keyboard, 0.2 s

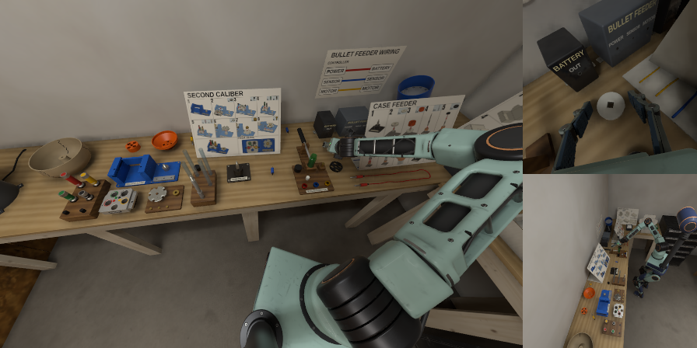R 373 653 619, 21 71 68, 95 1 -31, 80. Base. Camera 677, 0 82 57, 100 0 0

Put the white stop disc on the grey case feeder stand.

> x31
